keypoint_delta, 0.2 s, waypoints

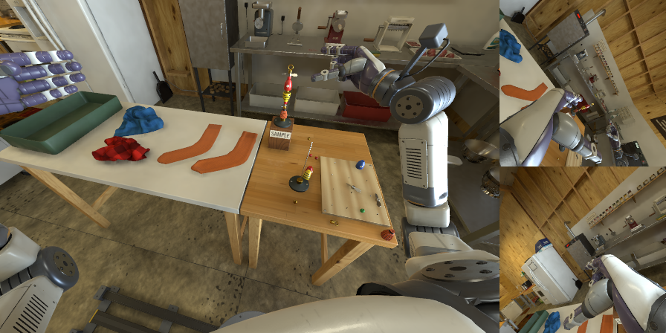R 174 151 490, -90 15 40, 36 -25 90, 72, tips 15 -12 123, 15 106 124, 7 44 75, -10 40 67, -22 39 60. L -293 88 283, 97 -7 23, 22 -20 -96, 96, tips 15 12 123, 21 -106 124, 4 -106 125, -13 -107 122, -28 -104 102. Camera 1387, 0 73 69, 100 0 0

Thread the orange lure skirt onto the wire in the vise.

R520550492502496504499498496t500500500i500500500m500500500r500500500l500499501 L500500499501500502500500502
